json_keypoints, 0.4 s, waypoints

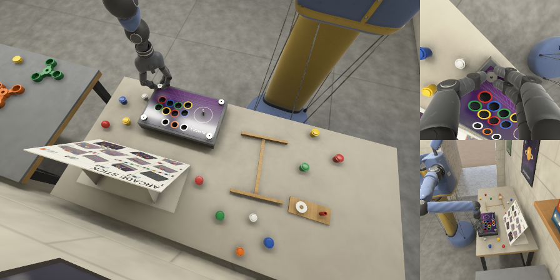R 547 -626 82, -1 0 -100, -71 70 1, 12, tips 0 -18 176, 15 17 178, -15 17 178. Base. Camera 971 -183 765, -36 -17 -92, -40 92 -1
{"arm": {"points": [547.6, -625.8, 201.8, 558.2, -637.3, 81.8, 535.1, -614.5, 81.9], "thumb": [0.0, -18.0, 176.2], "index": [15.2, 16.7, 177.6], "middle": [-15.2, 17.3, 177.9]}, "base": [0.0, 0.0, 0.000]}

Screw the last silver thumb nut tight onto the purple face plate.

{"arm": {"points": [545.0, -626.6, 202.2, 544.7, -636.8, 82.3, 544.6, -616.8, 82.2], "thumb": [0.0, -10.1, 173.3], "index": [15.2, 11.5, 175.9], "middle": [-15.2, 9.3, 175.2]}}
